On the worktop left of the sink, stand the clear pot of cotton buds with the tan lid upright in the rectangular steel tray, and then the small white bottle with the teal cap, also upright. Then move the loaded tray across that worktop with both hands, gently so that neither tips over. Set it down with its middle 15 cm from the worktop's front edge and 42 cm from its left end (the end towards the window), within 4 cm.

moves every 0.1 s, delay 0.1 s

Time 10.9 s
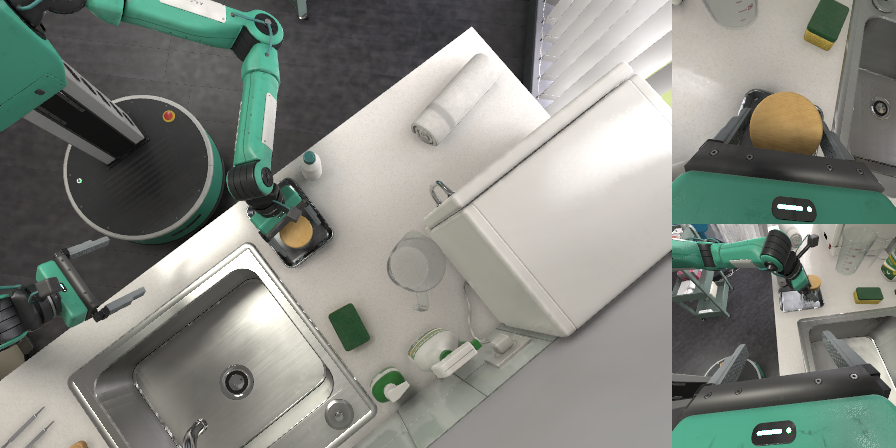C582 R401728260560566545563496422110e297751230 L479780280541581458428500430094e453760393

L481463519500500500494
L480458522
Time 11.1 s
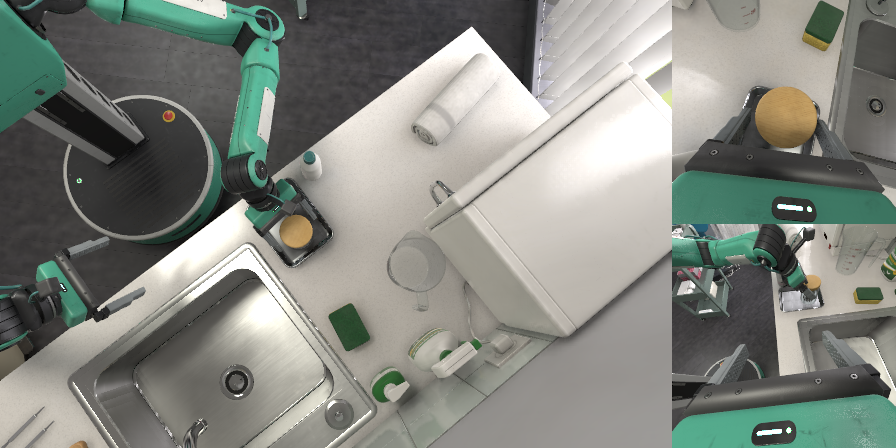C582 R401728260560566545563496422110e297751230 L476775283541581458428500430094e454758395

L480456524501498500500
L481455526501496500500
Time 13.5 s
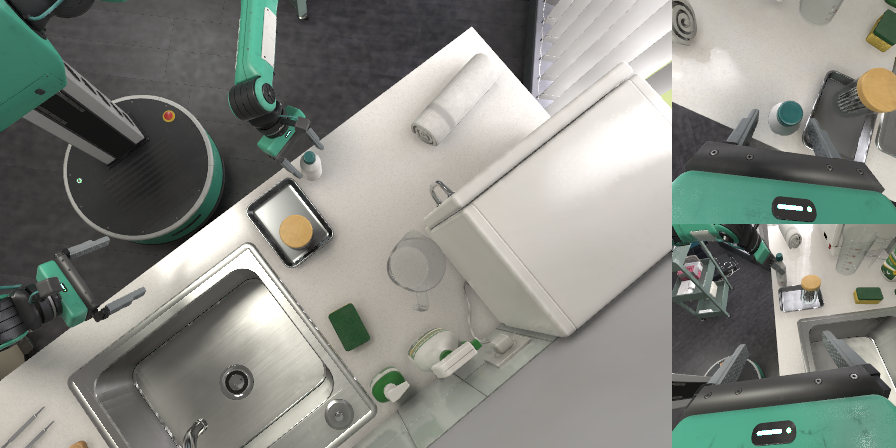C582 R401728260560566545563495422110e297751230 L485772322548581465441500419072e453744433

L505509496
L503505497
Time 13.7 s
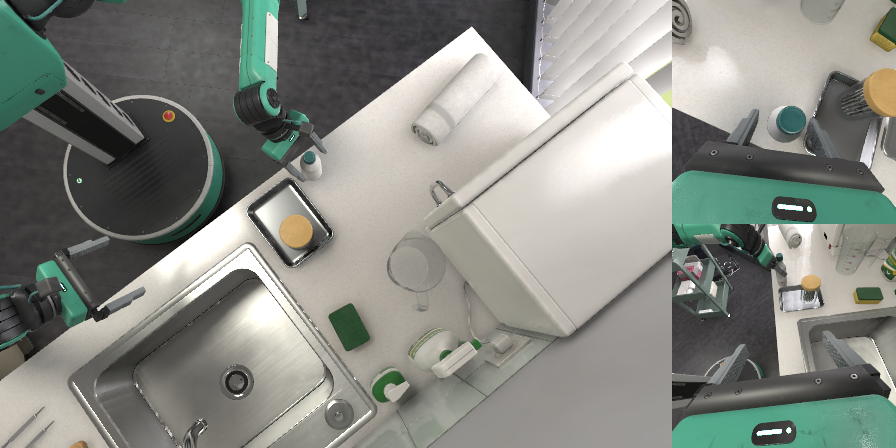C582 R401728260560566545563495422110e297751230 L486775321548581465441500419072e452745432

hold
hold
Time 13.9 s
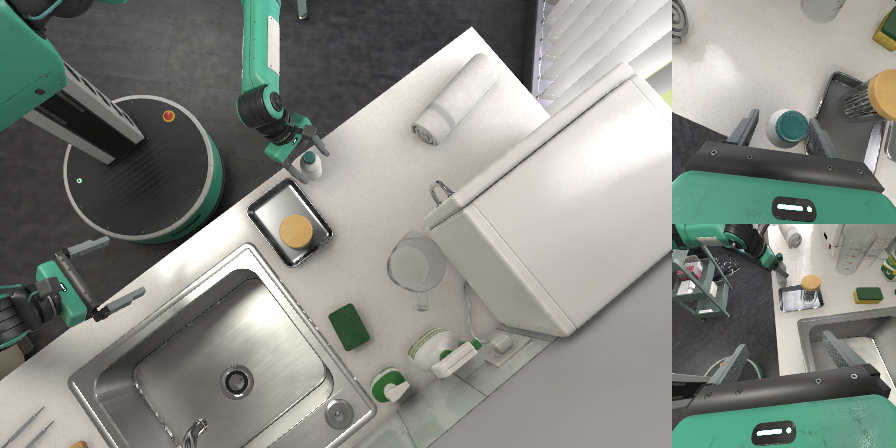C582 R401728260560566545563495422110e297751230 L487777320548581465441500419072e452746431

L498498501500500500471
hold
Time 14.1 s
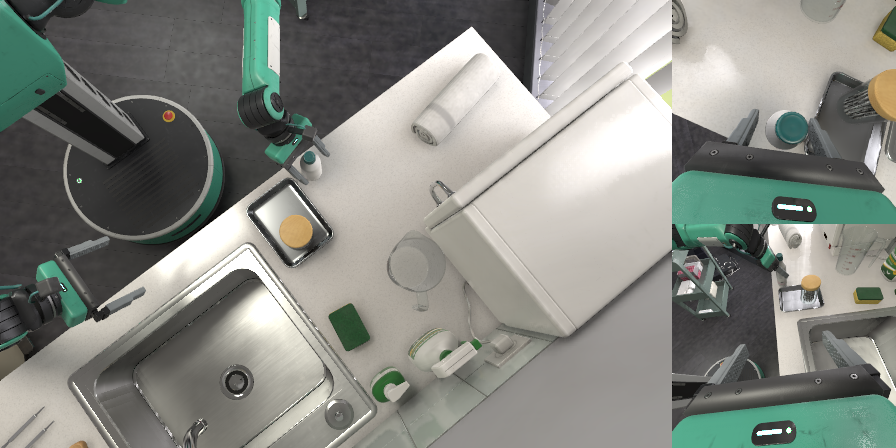C582 R401728260560566545563495422110e297751230 L487777320548581465441500419072e452746431

hold
hold
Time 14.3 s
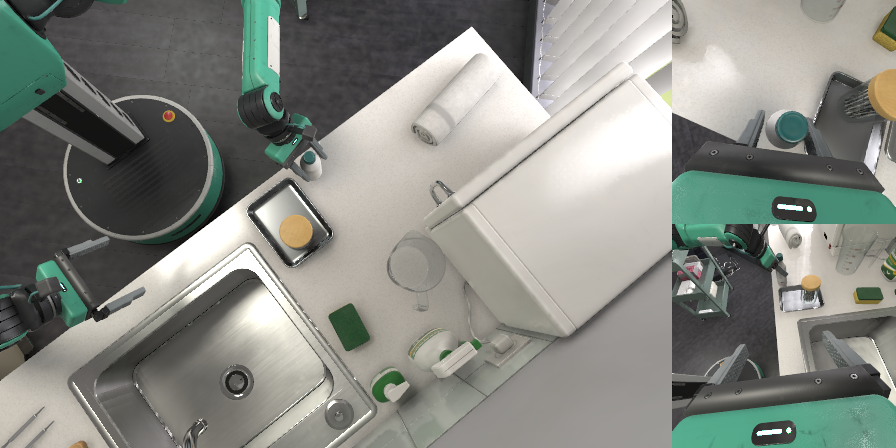C582 R401728260560566545563495422110e297751230 L487777320547581465441500419046e452746431

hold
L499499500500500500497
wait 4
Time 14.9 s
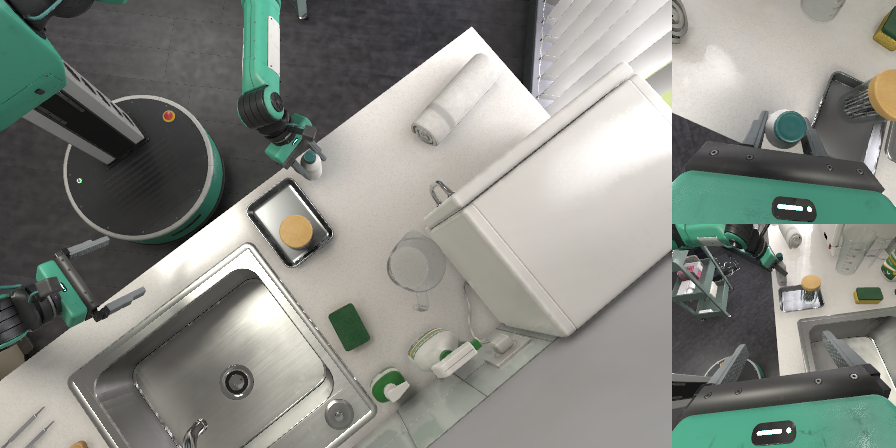C582 R401728260560566545563495422110e297751230 L487777320547581465441500419046e452746431

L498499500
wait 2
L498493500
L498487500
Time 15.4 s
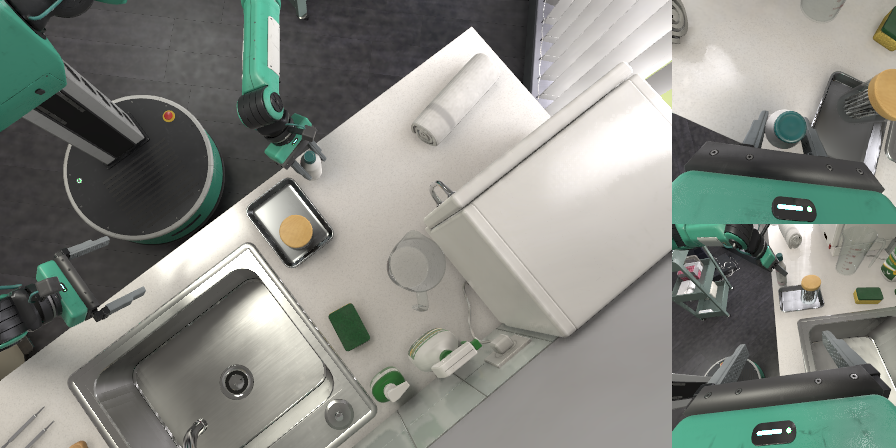C582 R401728260560566545563495422110e297751230 L487777320547581465441500419046e452746431

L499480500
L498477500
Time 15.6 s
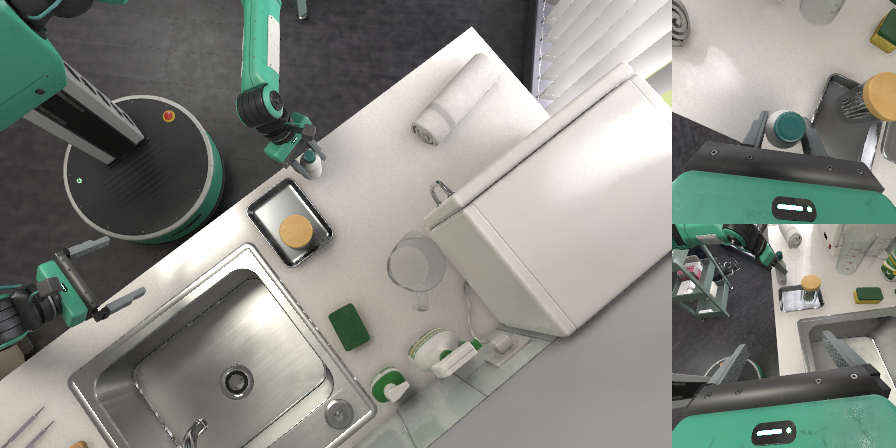C582 R401728260560566545563496422110e297751230 L487774320547581465441500419046e453746431

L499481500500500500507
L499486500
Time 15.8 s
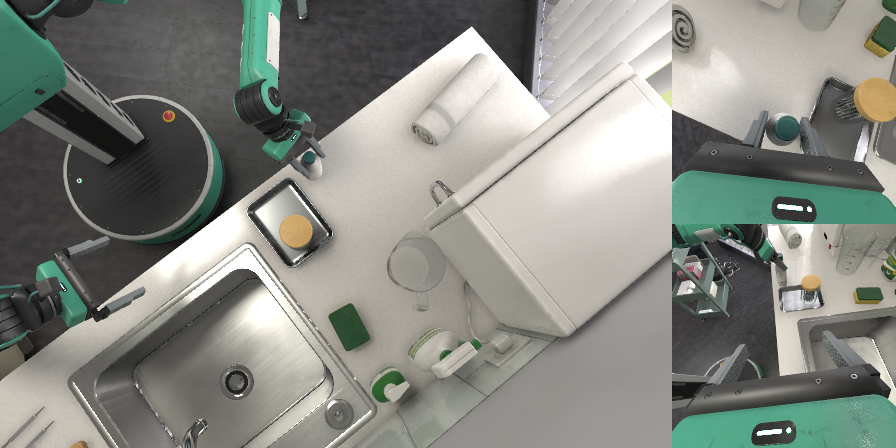C582 R401728260560566545563495422110e297751230 L487769320548581465441500419046e453745430

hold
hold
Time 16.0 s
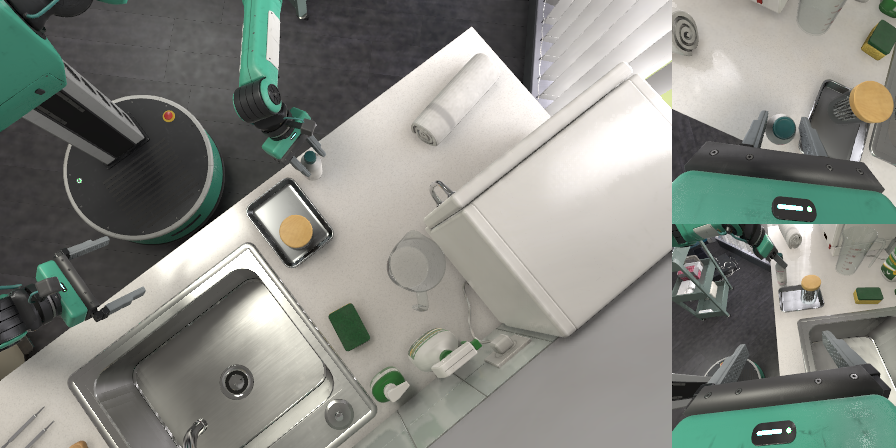C582 R401728260560566545563495422110e297751230 L487767320547581465441500419047e454744430

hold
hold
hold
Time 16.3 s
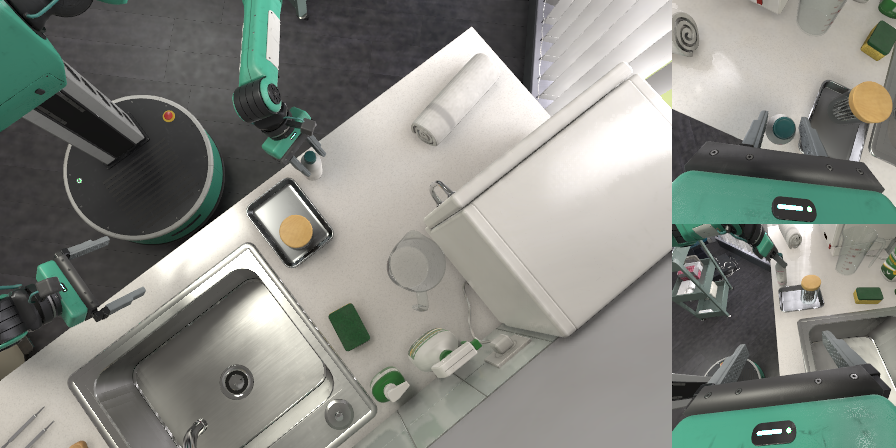C582 R401728260560566545563495422110e297751230 L487767320547581465441500419046e454744430

L498498500500500500529
hold
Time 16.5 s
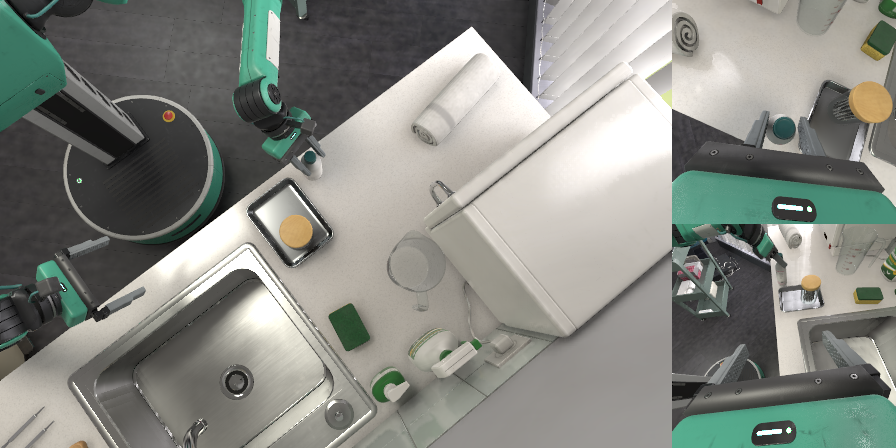C582 R401728260560566545563495422110e297751230 L487767320547581465441500419043e454744430

hold
L499499501
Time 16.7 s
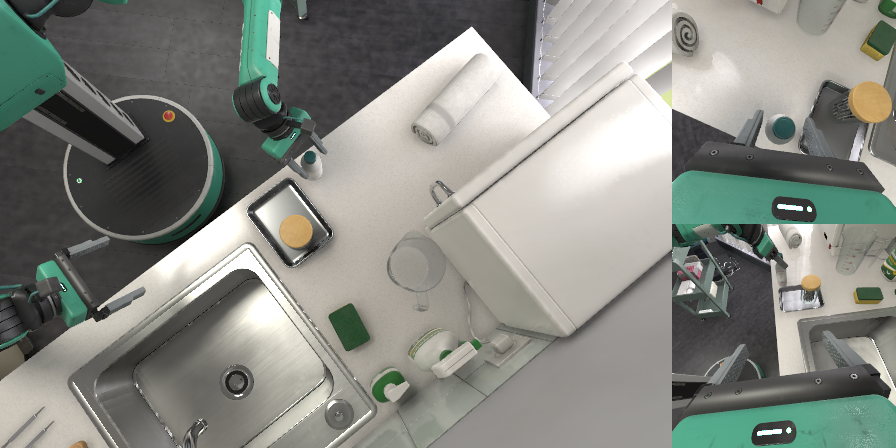C582 R401728260560566545563495422110e297751230 L487767320547581465441500419071e454744429

L498503501
L497509502
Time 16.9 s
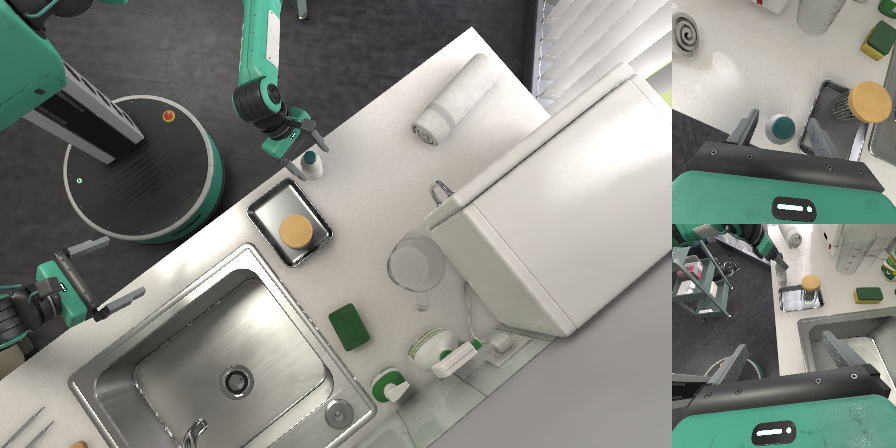C582 R401728260560566545563495422110e297751230 L487767320547581465441500419072e454744430

L497515502
L497517502
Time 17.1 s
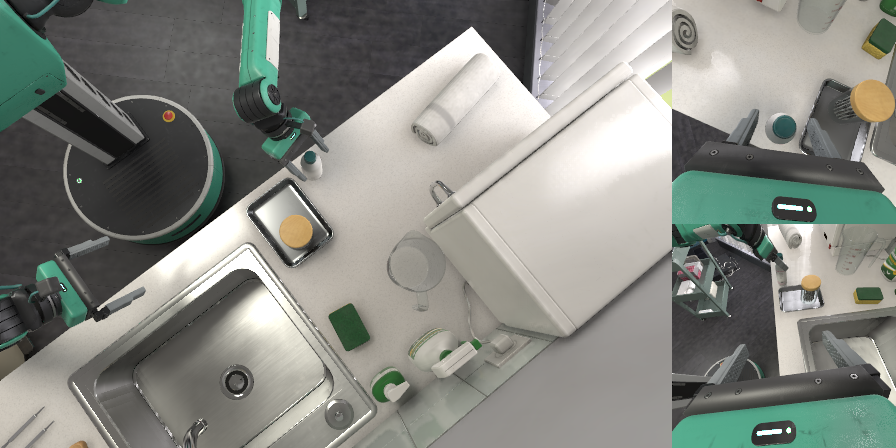C582 R401728260560566545563495422110e297751230 L487769320547581465441500419072e454744430

L498516500
L501513499
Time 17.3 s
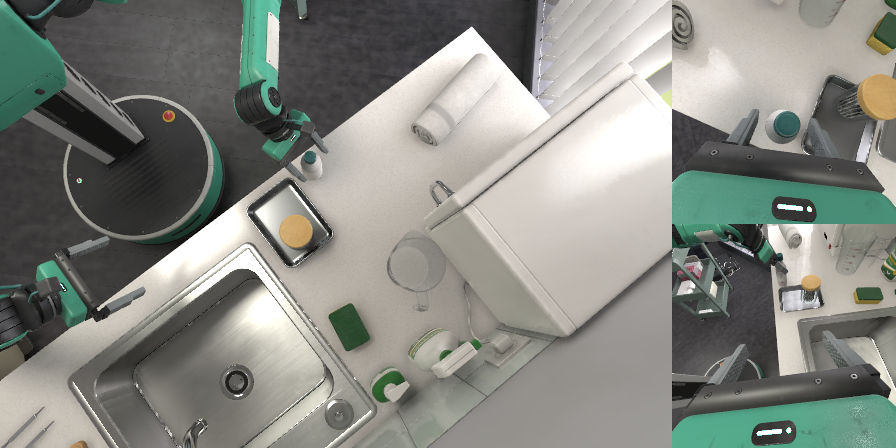C582 R401728260560566545563495422110e297751230 L487773321547581465441500419072e453745431

L502508498
hold
